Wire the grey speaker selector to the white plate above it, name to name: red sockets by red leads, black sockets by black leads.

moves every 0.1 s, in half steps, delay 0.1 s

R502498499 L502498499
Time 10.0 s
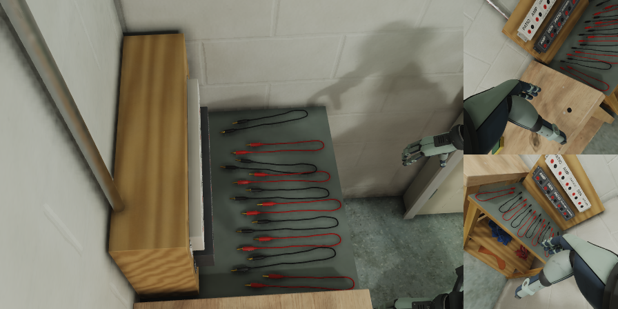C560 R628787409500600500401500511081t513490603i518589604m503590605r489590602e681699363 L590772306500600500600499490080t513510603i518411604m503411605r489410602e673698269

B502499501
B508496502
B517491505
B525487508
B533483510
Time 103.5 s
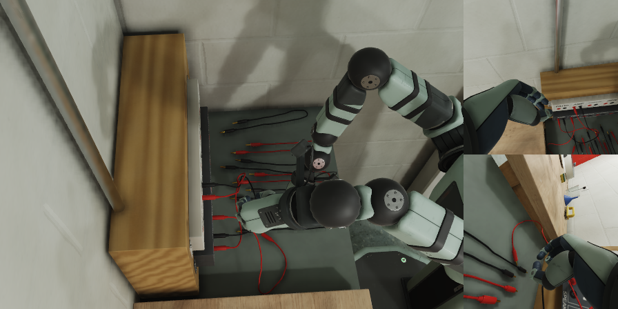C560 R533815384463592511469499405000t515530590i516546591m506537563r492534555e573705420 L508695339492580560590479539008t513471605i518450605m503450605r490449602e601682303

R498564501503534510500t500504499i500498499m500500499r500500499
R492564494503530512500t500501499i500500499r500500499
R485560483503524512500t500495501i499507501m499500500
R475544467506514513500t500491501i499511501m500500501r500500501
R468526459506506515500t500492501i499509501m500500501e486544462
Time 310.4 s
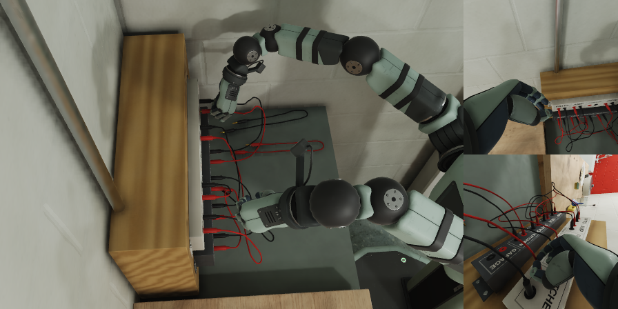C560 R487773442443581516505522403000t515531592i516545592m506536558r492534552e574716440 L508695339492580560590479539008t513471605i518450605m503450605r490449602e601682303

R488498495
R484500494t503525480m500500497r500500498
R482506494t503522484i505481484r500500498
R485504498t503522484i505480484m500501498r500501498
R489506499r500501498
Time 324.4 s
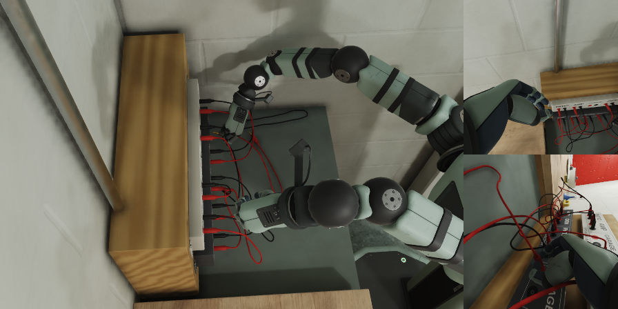C560 R492804442445583503495500400001t515529590i515548592m505538552r492536547e572731446 L508695340492580560590479539008t513471605i518450605m503450605r490449602e601682303

R502512499501500502500t501512494i502488493
Rt501508497i501491496
Rt501506497i500493496
Rt501506498
hold
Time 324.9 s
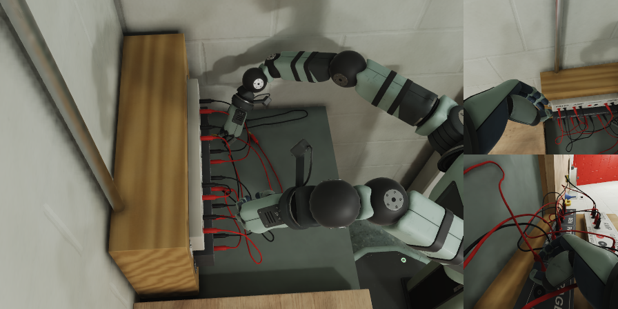C560 R491807442444583503495500400001t514529590i515548593m505538552r492536547e572736447 L508695339492580560590479539008t513471605i518450605m503450605r490449602e601682303

Rt501507497
hold
R505496495
hold
hold
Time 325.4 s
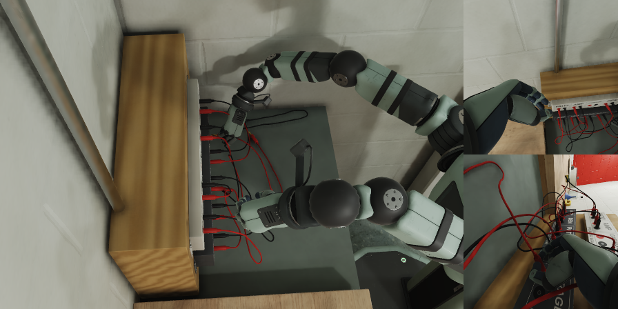C560 R491807442444583503495500400002t514528590i515548592m505538552r492536547e572736447 L508695339492580560590479539008t513471605i518450605m503450605r490449602e601682303

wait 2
R503500495
R502502493
R499504490
R495502491
R493500496
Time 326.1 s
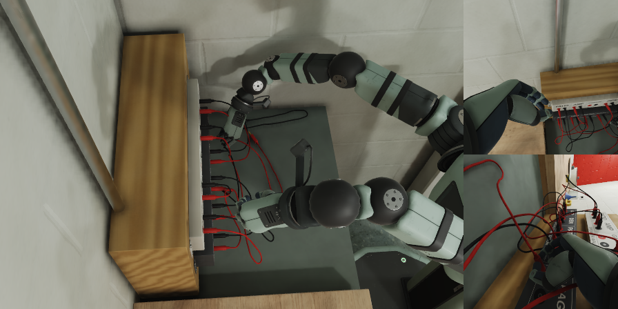C560 R491808441444583503495500400002t514528590i515548592m505538552r492536547e571736446 L508695339492580560590479539008t513471605i518450605m503450605r490449602e601682303

R493498498
R498498499
hold
hold
hold
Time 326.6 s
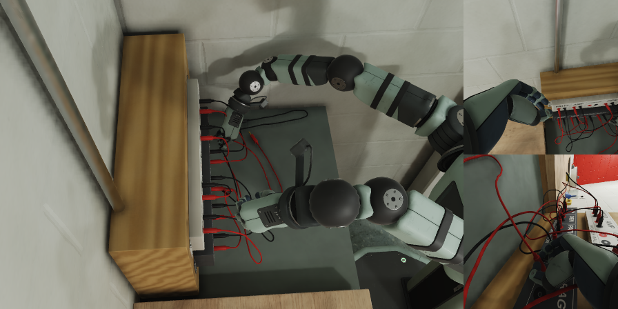C560 R489808441444583503495500400001t514528590i515548592m505538552r492536547e571739446 L508695339492580560590479539008t513471605i518450605m503450605r490449602e601682303

hold
R500488500
R496480501
R492484500i502492496
R489490497t501509496i502490494
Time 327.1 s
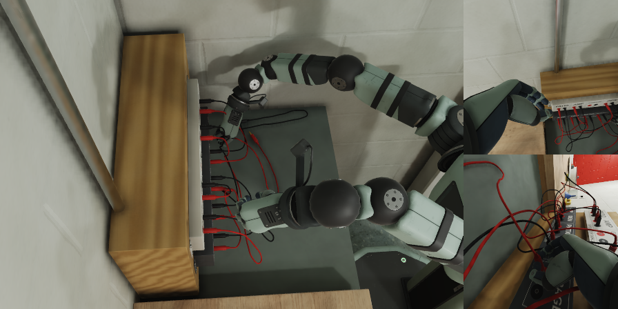C560 R488806441445583503495500400002t514528590i515548592m505538552r492536547e571739447 L508695339492580560590479539008t513471605i518450605m503450605r490449602e601682303

R487494497t501510496i502489494
R491496496t501512495i502487493
Rt502513494i503486492
R499494496i503486491
Rt501509496i502491494m500500502r500500502
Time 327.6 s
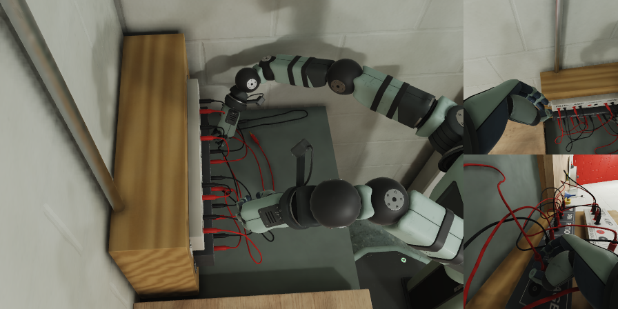C560 R487806441445583503495500400001t515529590i515548593m505538552r492536547e571743447 L508695339492580560590479539008t513471605i518450605m503450605r490449602e601682303

Rt500501499i500500497m500500505r500498505
Rt500495501i499507499m500498507r500499505
Rt499494501i498508499m500499507r500499505
Rt499494501i499507500m500500505r500499504
Rt499497500i499502500
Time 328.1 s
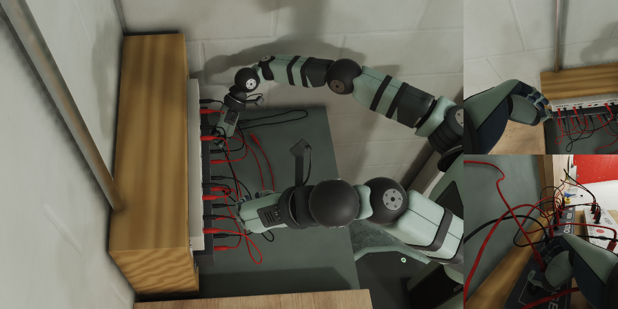C560 R486806441444583503495500400008t515524590i515555591m505536560r492534553e571743447 L508695339492580560590479539008t513471605i518450605m503450605r490449602e601682303

Rt500499500
Rt500501500i500499500m500500501r500500501
hold
R507498496
R514498496
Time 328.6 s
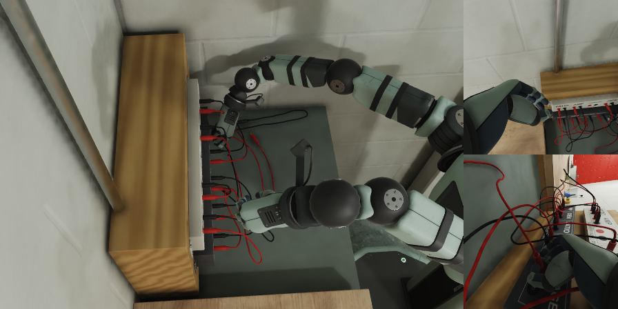C560 R486806441444583503495500400010t514523590i514556591m505536562r492534556e571743447 L508695339492580560590479539008t513471605i518450605m503450605r490449602e601682303

R520496499t500501500i500499500
R529496501i500498500
R531496500t501506498i501494498m500500498r500500498
R522496498t500501500i500499500m499500500r500501500
Rt501504498i501496498m500500499r500500499
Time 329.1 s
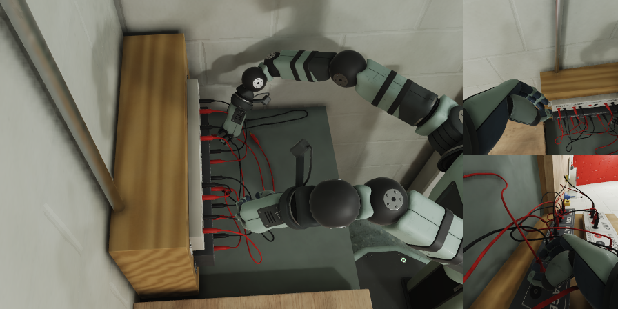C560 R491806442444583503495500400005t515527590i515552590m505536561r492534555e572735447 L508695339492580560590479539008t513471605i518450605m503450605r490449602e601682303

Rt500498501i500502501m500500501r500500501
hold
hold
hold
hold
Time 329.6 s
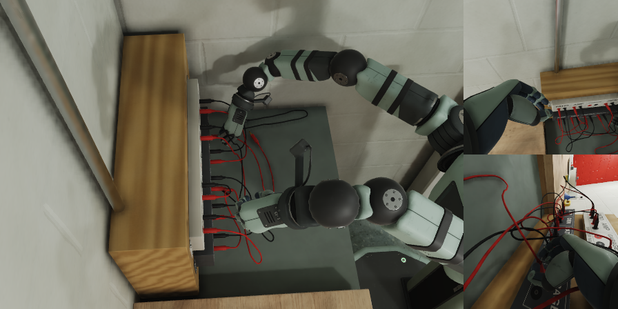C560 R492806442444583503495500400007t515525590i515554591m505536562r492534555e572734447 L508695339492580560590479539008t513471605i518450605m503450605r490449602e601682303

hold
hold
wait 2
R505498495t500503500i500498500
R504498493t500505500i500495500
hold
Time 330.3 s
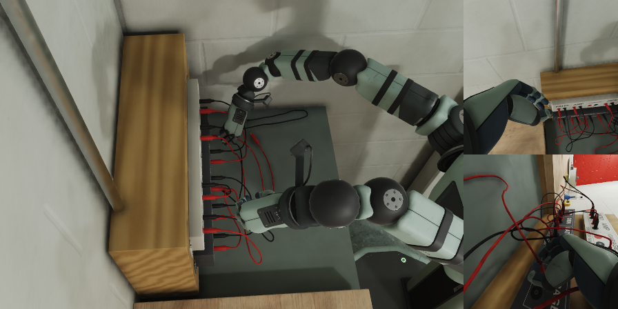C560 R492806442444583503495500400007t515526591i515554591m505536562r492534555e572734447 L508695339492580560590479539008t513471605i518450605m503450605r490449602e601682303

Rt500503500i501495500
Rt500502500i501495500
Rt500502500i501495500
Rt500498500i500495500
Rt500500499i500499500
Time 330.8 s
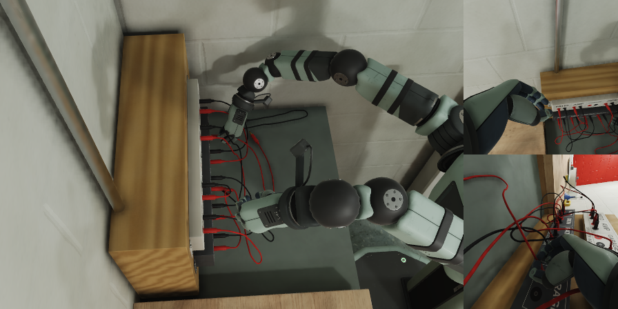C560 R492806441444583503495500400000t515530591i516546592m505536562r492534555e572734446 L508695339492580560590479539008t513471605i518450605m503450605r490449602e601682303

Rt501510494i502491494m500500499r500500499
Rt503520488i504484487m500500497r500500497
Rt504525483i506479481
R501496498m500500497
R499496498m500500497r500500498
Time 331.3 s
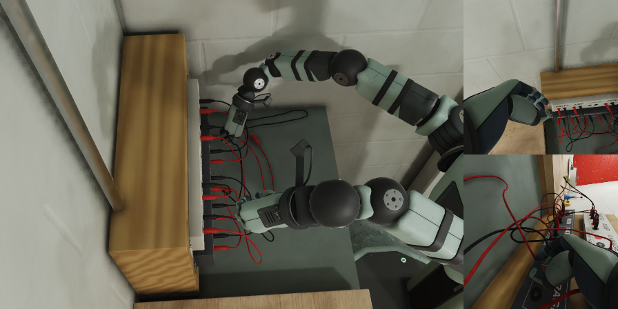C560 R492806441444583503495500400000t515530591i516545592m505536560r492534553e572734446 L508695339492580560590479539008t513471605i518450605m503450605r490449602e601682303

R495494497t504525482i506478480r500500498
R489494497m500500497r500500498
R482494494
R477494492t504525481m500500498r500500498
R477500492t503524482i504481485m500500498
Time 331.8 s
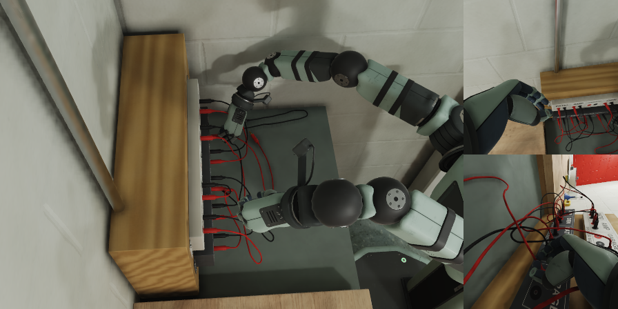C560 R491805442444583503495500400000t515531591i516543590m505537556r492534551e572736447 L509695340492580560590480539008t513471605i518450605m503450605r490449602e601682304

R488504495t503521485i504481485r500501498
Rm500501498
Ri505481484r500501499
Rt504522483i505481483m500501499r500501499
hold
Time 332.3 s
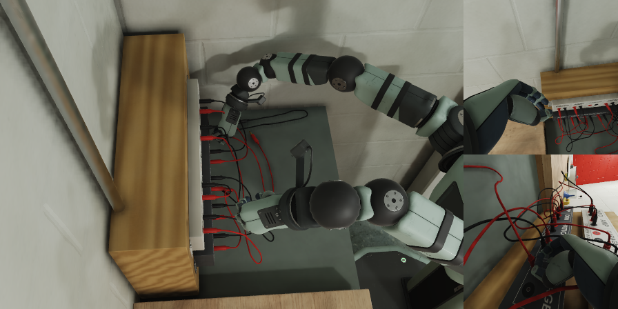C560 R487804440444583503495500400000t515535589i517541590m505537553r492535548e571739446 L508695339492580560590479539008t513471605i518450605m503450605r490449602e601683304

Rr500501499
R501498498500500500500
hold
hold
R506500498
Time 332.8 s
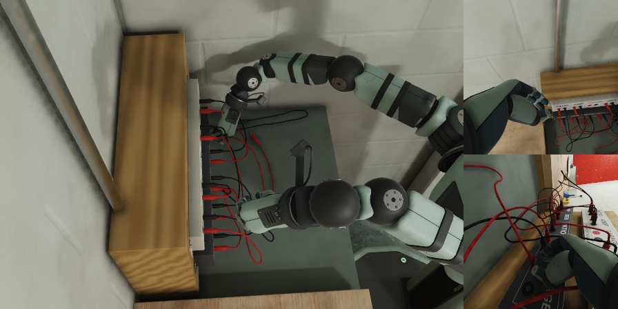C560 R487804441444583503495500400000t515535590i516542590m505538553r492536547e571739446 L508695339492580560590479539008t513471605i518450605m503450605r490449602e601683304

hold
hold
R501500498
R499500498t504521483
R502500501t503515489i503487489m500500502r500499502
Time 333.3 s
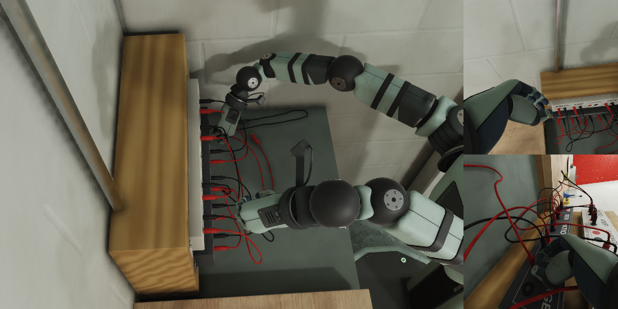C560 R486804441444583503495500400000t515535590i516542590m505538553r492536547e571739446 L508695339492580560590479539008t513471605i518450605m503450605r490449602e601682303

R507500502t501501498i500502498m500499504r500499504
Rt500490501i498513501m500498507r500497506
R508500500t500488502i498513502m500499507r500498506
R512502499t500488502r500499505
R518502497t500496501i500501501m500501503
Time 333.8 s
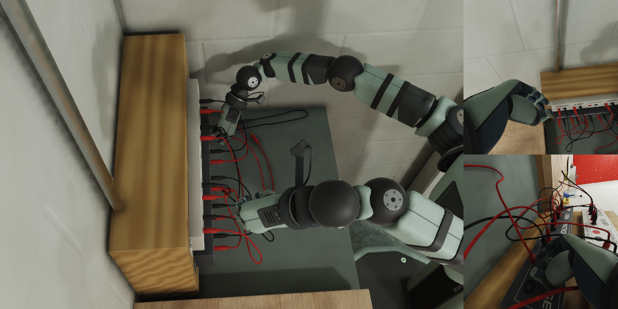C560 R487804442444583503495500400002t515529590i515551591m505536559r492533553e571740447 L508695339492580560590479539008t513471605i518450605m503450605r490449602e601682303

R526504497i500499500
R529508499i500499500
R520504499
hold
hold
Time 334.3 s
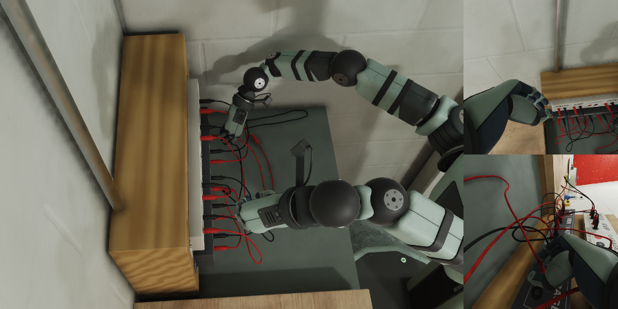C560 R492806442444583503495500400007t515525591i515553592m505537562r492533556e572734447 L508695339492580560590479539008t513471605i518450605m503450605r490449602e601682303

hold
hold
hold
hold
hold
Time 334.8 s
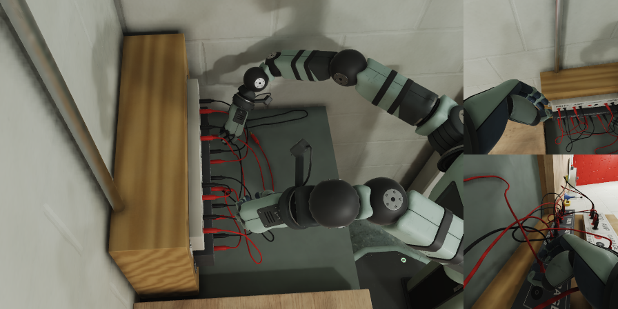C560 R492806442444583503495500400007t515525591i515553592m505537562r492533556e572734447 L508695339492580560590479539008t513471605i518450605m503450605r490449602e601682303

hold
hold
R503498495i500498500
R502498493t500504500i501495500
Ri501495500
Ri501495500
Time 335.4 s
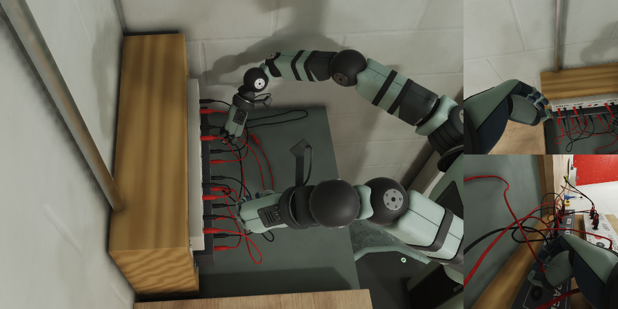C560 R492806441444583503495500400004t515527591i515551592m505537562r492533556e572734446 L508695339492580560590479539008t513471605i518450605m503450605r490449602e601682303

Rt500502500i500495500
Rt500503500i500495500
Rt500503500i501495499
Rt500501500i500499500
Rt501509495i502490494m500500499r500500499
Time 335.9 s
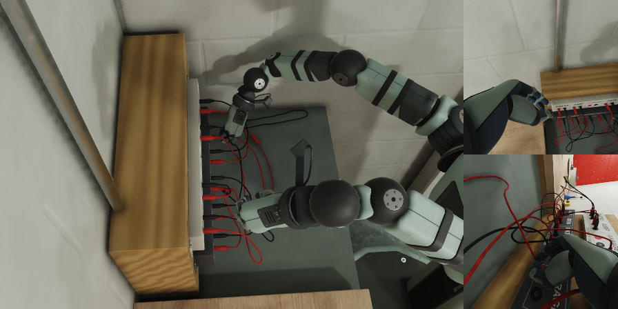C560 R492806441444583503495500400000t515530591i516545593m505537562r492533556e572734446 L508695339492580560590479539008t513471605i518450605m503450605r490449602e601682303

Rt503518488i504483486m500500497r500500497
Rt504524482i506477480
R501498498m500500497
R499496498i506477479m500500497r500500498
R495494497t504525481r500500498
R488494495i506477478m500500497r500500498
R482494494
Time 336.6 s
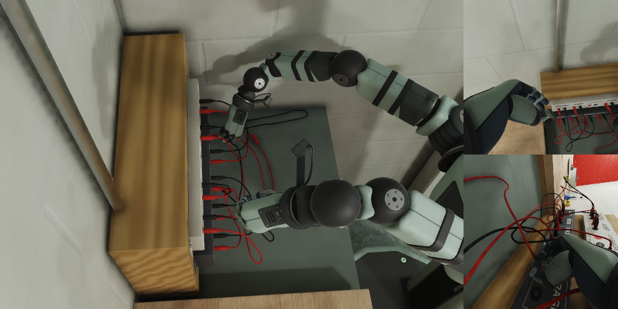C560 R492806442444583503495500400000t515530591i516545593m506537557r492533552e572735446 L508695339492580560590479539008t513471605i518450605m503450605r490449602e601682303

R478494494m500500498r500500498
R473494493m500500498r500500498
R478496494
Rt502523483i505478481m500501498r500501498
hold
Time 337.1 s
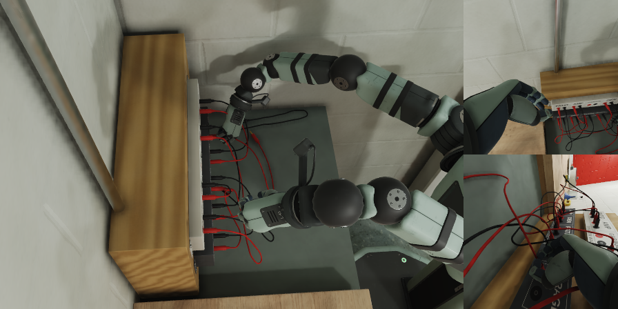C560 R490806441445584503495500400000t516532590i516543591m506537554r492533549e571739446 L509695340492580560590480539008t513471605i518450605m503450605r490449602e600683304

hold
hold
Rr500501499
hold
R484494494t502522485i504480483r500501500
R492496494t500513492i502489491m500499503r500500503
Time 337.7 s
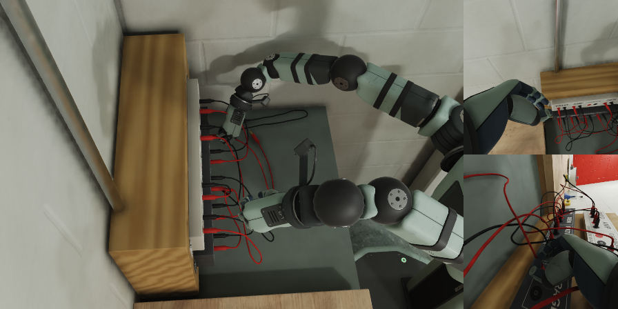C560 R490806441445583503495500400000t517532590i516543591m506538553r492535547e571739446 L509695339492580560590480539008t513471605i518450605m503450605r490449602e600683304

R501498496t498499500i499504499m500500505r500499507
R503498497t498492502i498512501m500498507
R505496495t498490503i498513501m500499507r500499505
R507490494t498491502i498510501
R514484498t499497499i499503500
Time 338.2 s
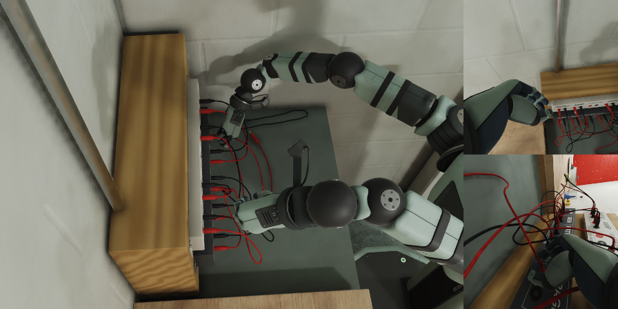C560 R490806441444583503495500400009t515524592i515554592m506536561r492534554e571736446 L507695339492580560590479539008t513471605i518450605m503450605r490449602e601683303

R525480502t500500499r500500501
R541480506499504498500t501504499i501497500
R559488513500514492500t501505500i501495500
R575496519498524486500
R583500523498530484500i500495500
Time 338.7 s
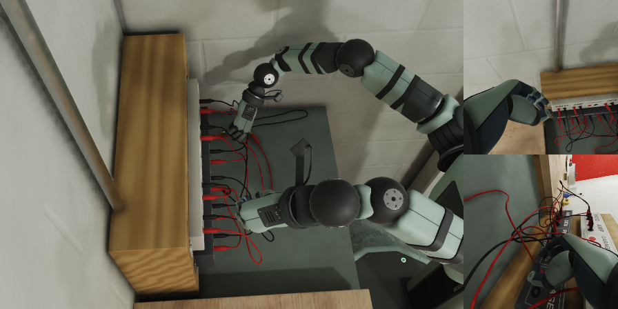C560 R501803444447585507487500401006t515526591i515553592m506536562r492534555e574724445 L508695339492580560590479539008t513471605i518450605m503450605r490449602e601682303

R583504525495530483500i500495500
R583508525493530483500t500501500
R578514527493532483500t499502500
R567526526494532487500t500503500
R552538523496532493500t500501499i500498499
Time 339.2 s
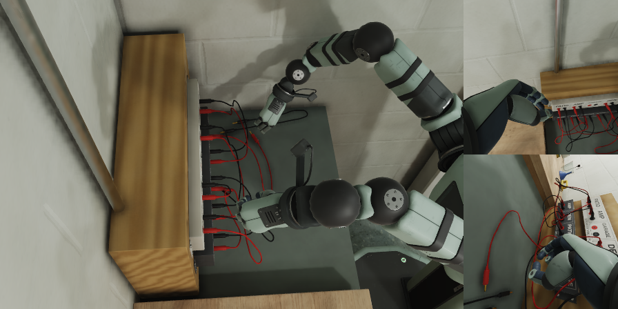C560 R523806452464592515458499409001t514529591i515547592m506536562r492534555e581710445 L508695339492580560590479539008t513471605i518450605m503450605r490449602e601682303

R534546520500534500500t501506496i501493496m500500498r500500498
R521552515503534505500t500502500i500501500m499500500r500499500
R509554510504534507500t500503499i500498499r500500499
R503554510503536505500t499499502i499503502m500500501r500500501
R499554511503536505500t500499501
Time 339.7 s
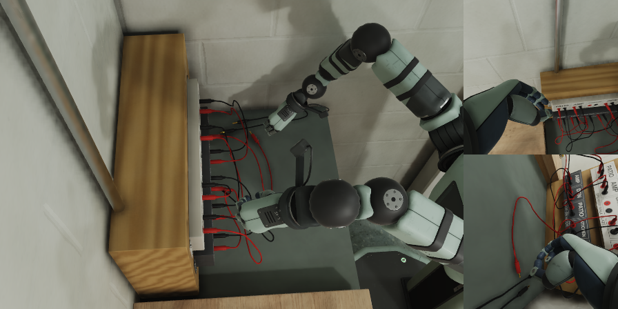C560 R530820457469591527431498428000t515533589i516545590m505536562r492534555e581714448 L508695339492580560590479539008t513471605i518450605m503450605r490449602e601682303

R494554510504534507500t500496501i499505501
R490554509506532509500t500493500i499508500
R479550508509524510500t500492500i499508500
R461540502511512511500
R454526498511504511500
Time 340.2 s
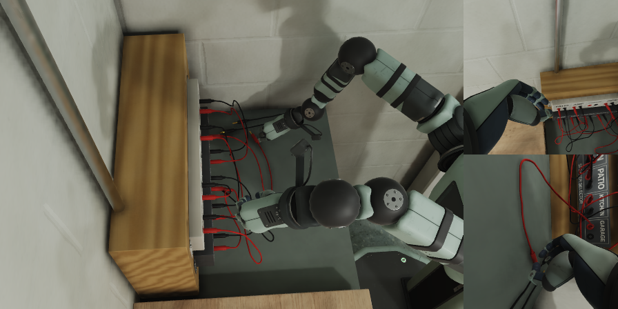C560 R526835461472587540414496449007t515525590i515554591m505536562r492534555e575726448 L508695339492580560590479539008t513471605i518450605m503450605r490449602e601682303

R460514496509502510500
R472506497508500506500
R489500497
hold
R501496498
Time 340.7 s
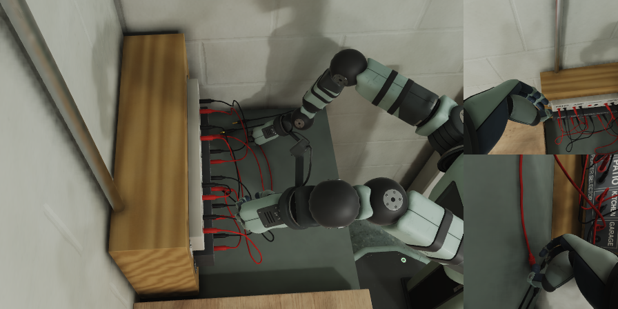C560 R517838461467582546414494449010t515523590i514555592m505536562r492534555e571733445 L508695339492580560590479539008t513471605i518450605m503450605r490449602e601682303

hold
hold
hold
R502506501499496498500
R501514504499492498500
R501518502499494498500
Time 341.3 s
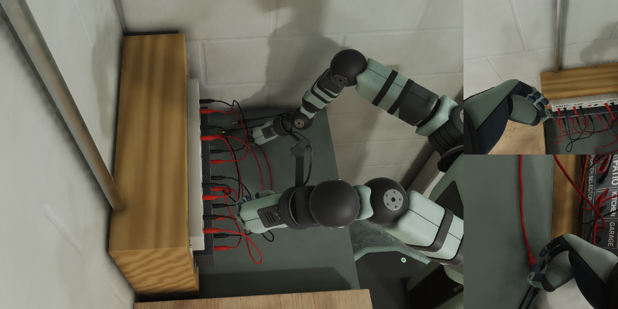C560 R517839461467583546415494448010t515523590i514555592m505536562r492534555e571733445 L508695339492580560590479539008t513471605i518450605m503450605r490449602e601682303

R502516499t500502500i500498500
R503510497t500505500i501495500
Rt501504501
Ri500495500
R502506499i500495500
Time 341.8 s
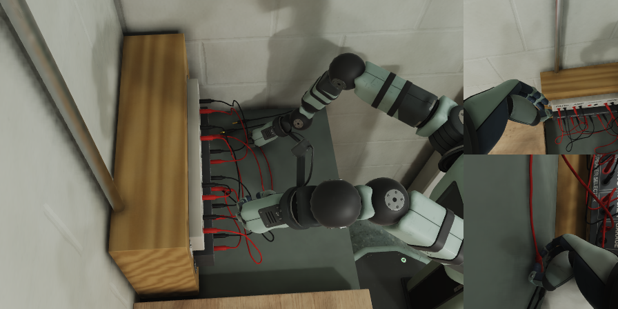C560 R517842461466583545416494446005t514527590i515552592m505536562r492534555e571737446 L508695339492580560590479539008t513471605i518450605m503450605r490449602e601682303

Rt501502500i501495500
Rt501497500i500499500
Rt501501499i500497498m500500499r500500499
Rt501505498i501494497m500500497r500500497
Rt502508497i502492496
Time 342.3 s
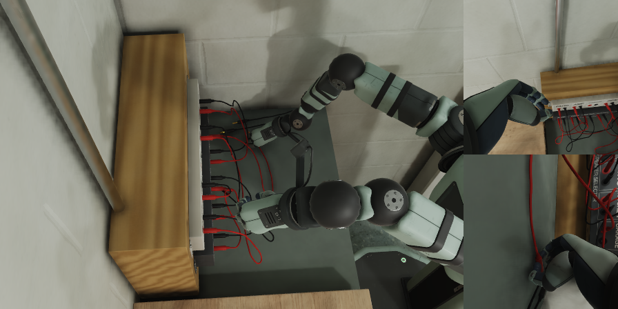C560 R516842461466583544416494446003t514527589i515549591m506536562r492534555e571737445 L508695339492580560590479539008t513471605i518450605m503450605r490449602e601682304

Ri501493497m500500497
R506502500t502510496i501490496m500500497r500500498
R508486500t502511495i502489495r500500498
R515466500t502512495i502488494m500500497r500500498
R533448499495498495500t502511495i502489494r500500498
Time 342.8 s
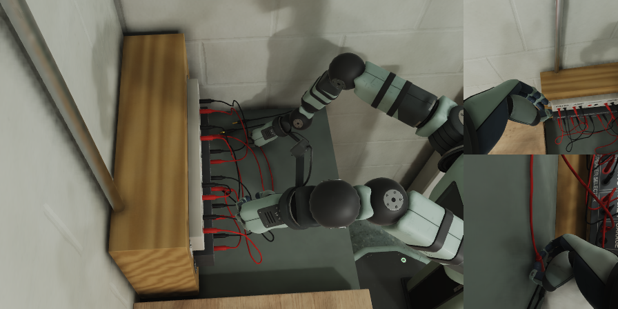C560 R517841461466583544416495446001t514528589i515548591m506536557r492534551e571735446 L508695339492580560590479539008t513471605i518450605m503450605r490449602e601683304

R558440499489498490500t501507498i500493497m500500497r500500498
R565434497486496487500t502505498i498494497r500500498
R559432495488492485500t503507497i499493496m500501498r500501498
R539434490491482488500t502509496i501491495
R521438486494470493500t502511495i502490494m500501499
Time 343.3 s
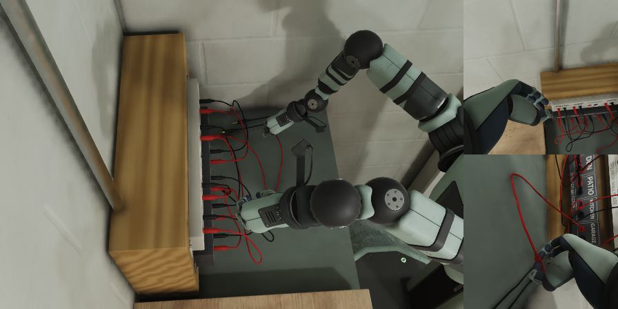C560 R530825461473590535418498443001t514528590i516548592m506537553r492534548e578717448 L508695339492580560590479539008t513471605i518450605m503450605r490449602e601682303

R510440485497466495500t502512494i502489493r500501499e524460498
R506438482498466494500t502510495i500490494
R505438480499466496500t502505497i497494496
R503438481497464497500t502505498i501495497r500501499
R501438479497464495500
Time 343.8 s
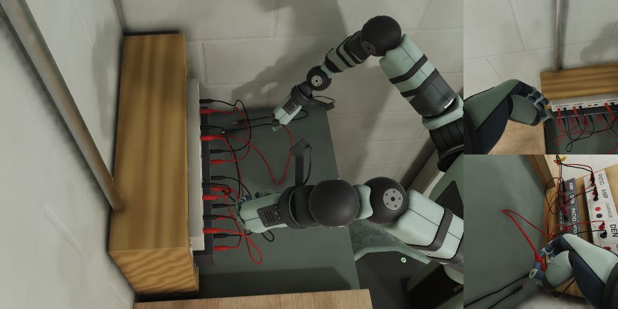C560 R533808456469592523438499421001t514529590i515548592m506538553r492536547e585705445 L508695340492580560590479539008t513471605i518450605m503450605r490449602e601682303

R498438476498466494500
R494432469499468496500
R487424460499470498500
R483418451499472498500
R477418446500474500500
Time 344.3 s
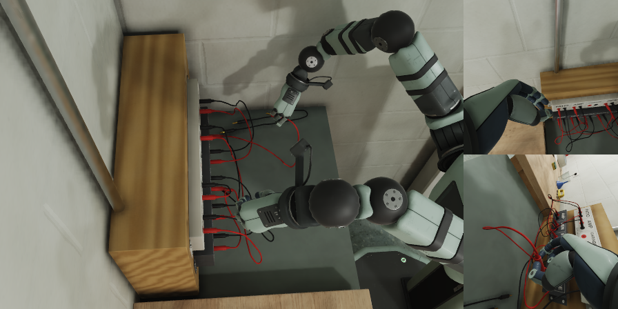C560 R531790448467594511466500406002t515528590i516548592m506538553r492536546e589697440 L508695340492580560590479539008t513471605i518450605m503450605r490449602e601682303

R472420443500472500500
R469428438500472500500
R463444431502478506500
R455462423501484512500
R449480418500488516500
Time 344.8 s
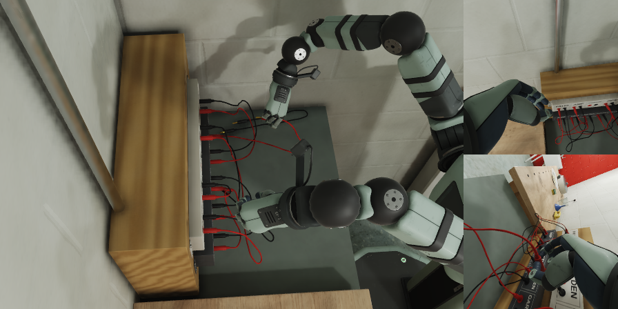C560 R522770432465593504491500400002t515528590i516548592m506538553r492536546e590692433 L508695339492580560590479539008t513471605i518450605m503450605r490449602e601682303

R447494417501488518500
R445502417499488519500
R443504420499490519500
R445506426500492516500i501494496r500500501
R445510434500492515500i501494497
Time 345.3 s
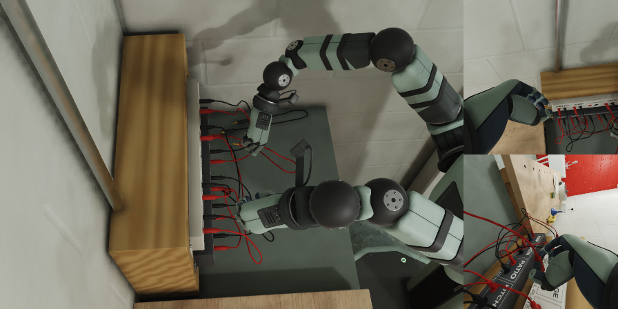C560 R506768409450586499502500400002t515528590i516548592m506538553r492536546e583694424 L508695339492580560590479539008t513471605i518450605m503450605r490449602e601682303

R449520456
R454524475
R464522491t501508497i500493496
R477518498t501506498i500494497
R491508498
